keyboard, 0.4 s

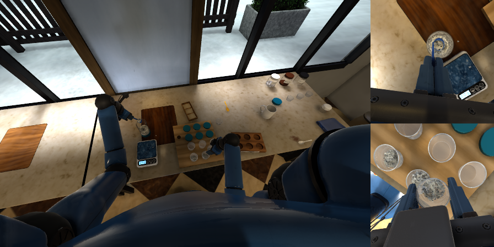R 164 819 329, -29 94 18, 54 1 84, 51. L -332 665 473, 11 94 32, 82 10 -57, 6. Base. Head -10 57. Camera 922, 0 84 54, 100 0 0

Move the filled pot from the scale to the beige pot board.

R> d40 f35 s2 e2 x3 L> x6
